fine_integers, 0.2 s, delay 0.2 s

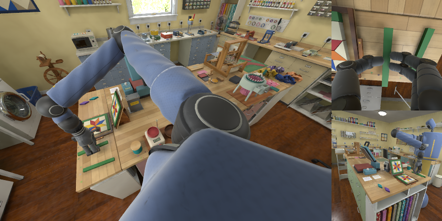R 627 -152 48, 0 0 -100, -82 57 0, 12, tips 0 -18 159, 15 16 160, -15 16 160. Base. Head -63 47. Camera 92 -76 719, 30 -61 -73, -89 -45 0
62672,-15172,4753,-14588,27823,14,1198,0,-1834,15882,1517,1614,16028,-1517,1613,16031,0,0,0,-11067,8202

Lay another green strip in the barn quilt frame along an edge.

69217,-22264,4431,-14327,27893,-21,0,0,-1455,15694,1517,1304,15902,-1517,1303,15904,0,6,7,-11039,8205
